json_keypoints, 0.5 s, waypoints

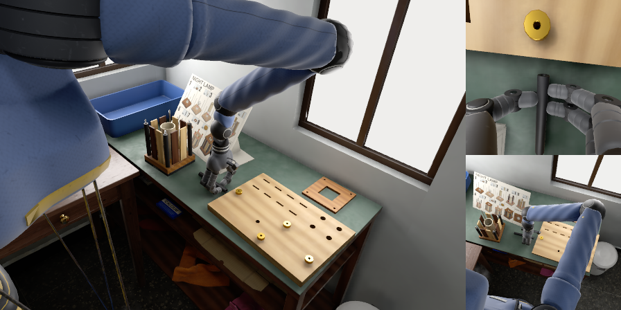R 659 -91 763, 0 0 -100, -98 18 0, 12, tips 0 -19 158, 15 15 160, -15 15 160. Camera -178 -670 1611, 70 44 -56, 56 -83 5
{"arm": {"points": [659.7, -91.9, 883.1, 675.0, -94.2, 763.0, 643.7, -88.5, 763.2], "thumb": [0.0, -19.2, 157.7], "index": [15.2, 14.9, 159.6], "middle": [-15.2, 15.4, 159.7]}}

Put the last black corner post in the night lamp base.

{"arm": {"points": [659.0, -91.7, 905.1, 668.6, -92.9, 785.1, 648.9, -89.3, 785.1], "thumb": [0.0, -13.4, 154.8], "index": [15.2, 9.4, 157.4], "middle": [-15.2, 9.8, 157.5]}}
